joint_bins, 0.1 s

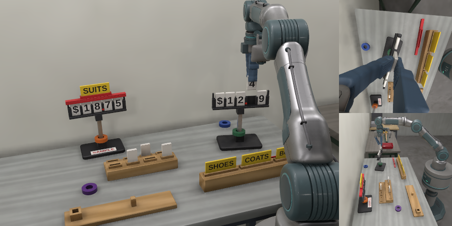R joints 31 44 49 0 89 -93, 615 -352 282, -4 2 -100, -88 47 4, 6. Torso joints 124. Base. Camera -397 604 747, 79 -46 -40, -52 -86 -4

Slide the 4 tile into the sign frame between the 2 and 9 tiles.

128 128 131 128 125 128 0 128 128 128 128
